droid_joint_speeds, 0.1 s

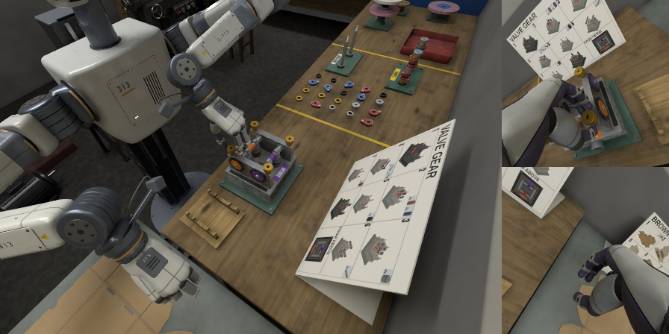R joints 105 65 -98 112 71 -67 49, 563 -284 136, 0 0 -100, 100 5 0, 24, tips 15 27 124, 23 66 126, 7 67 125, -9 40 66, -21 39 59. L joints 120 22 -101 125 78 -88 113, 437 24 165, 1 0 -100, -98 -18 -1, 28, tips 15 -25 124, 23 -69 125, 7 -68 126, -10 -40 66, -22 -39 59. Torso joints 625. Camera 766 -271 657, -40 44 -80, 80 60 -6

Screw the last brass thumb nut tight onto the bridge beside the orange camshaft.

[-0.01, 0.00, -0.01, 0.00, -0.01, 0.01, 0.00, 0.75, 0.000, 0.000, 0.000, 0.000, 0.000, 0.000, 0.000, 0.000, 0.000, 0.000, 0.000, 0.000, 0.000, 0.000, 0.000, 0.05, -0.52, -0.10, -0.67, 0.89, -0.65, 1.45, 0.71, 0.000, 0.000, 0.000, 0.000, 0.000, 0.000, 0.000, 0.000, 0.000, 0.000, 0.000, 0.000, 0.000, 0.000, 0.000, 0.005]
